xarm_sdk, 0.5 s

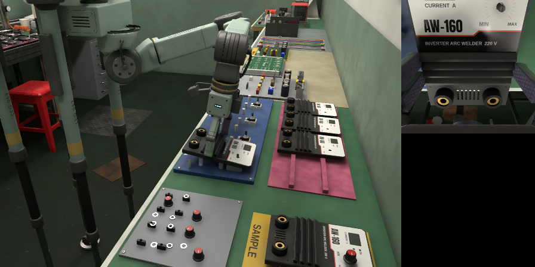R 570 -192 859, -14 0 -99, -1 -100 0, 111. Base. Camera 735 -927 1264, -24 86 -45, 96 26 0
arm.set_servo_cartesian([570.2, -192.4, 859.0, 180.0, 8.0, -0.6])
arm.set_gripper_position(789)
base.move(0.0, 0.0, 0.0)

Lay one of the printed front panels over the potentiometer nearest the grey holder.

arm.set_servo_cartesian([566.8, -192.4, 855.6, 180.0, 7.7, -0.6])
arm.set_gripper_position(708)
base.move(-0.2, 0.0, 0.0)
